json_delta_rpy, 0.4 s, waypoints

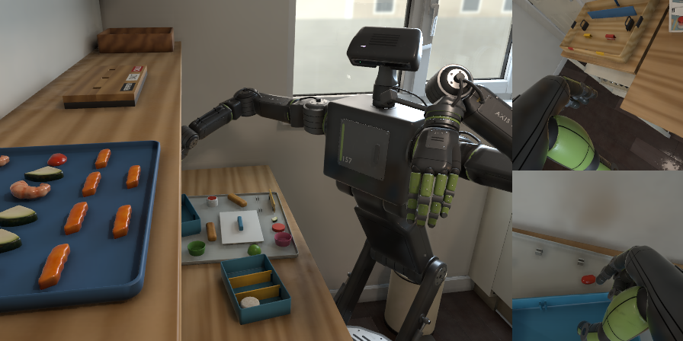R 490 -507 92, 19 30 -93, 72 -69 -7, 35, tips 15 13 124, 15 81 125, 6 44 74, -10 40 66, -21 39 60. L 376 333 375, -1 1 -100, -90 -43 0, 96, tips 15 12 123, 21 -106 124, 4 -106 125, -13 -107 122, -28 -104 102. Base. Camera 1046 678 740, -59 -71 -40, -77 64 0

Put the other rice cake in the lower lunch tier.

{"right": {"position": {"x": -4.9, "y": -158.6, "z": 0.3}, "rotation": {"roll": -0.3, "pitch": 0.0, "yaw": -18.8}, "thumb": {"thumb_x": 0.1, "thumb_y": 0.1, "thumb_z": 0.0}, "index": {"index_x": 0.0, "index_y": 0.1, "index_z": 0.0}, "middle": {"middle_x": 0.0, "middle_y": 0.0, "middle_z": -0.3}, "ring": {"ring_x": -0.1, "ring_y": -0.1, "ring_z": -0.4}, "little": {"little_x": 0.3, "little_y": 0.0, "little_z": 0.0}}, "left": {"position": {"x": 0.1, "y": -0.5, "z": 0.1}}, "base": {"forward": -0.1, "left": 0.1, "turn_left": 0.0}}
